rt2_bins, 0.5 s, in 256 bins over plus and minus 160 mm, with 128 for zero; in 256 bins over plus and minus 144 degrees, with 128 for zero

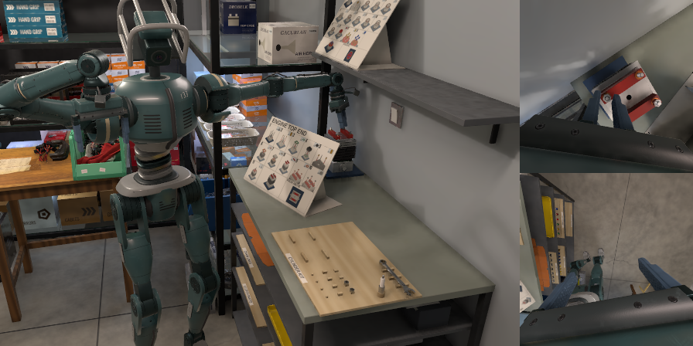R 359 -298 418, 0 0 -100, 0 -100 0, 110. L 115 852 206, 27 11 -96, 40 -92 1, 21. Base. Camera 1558 -643 842, -75 53 -40, 58 82 1

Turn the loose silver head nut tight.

0 128 128 128 128 128 128 0 128 128 128 128 128 160 205 128 128 128
